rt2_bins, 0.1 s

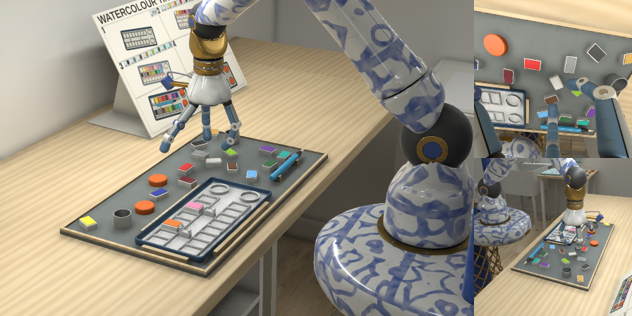R 537 -123 67, 0 0 -100, -39 -92 0, 102, tips 0 -112 126, 28 16 146, -28 16 147. Base. Camera -178 1164 716, 41 -81 -42, -89 -45 0

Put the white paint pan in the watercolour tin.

0 127 128 128 128 128 155 72 128 128 128 128 128 128 128 128 128 128 128 128
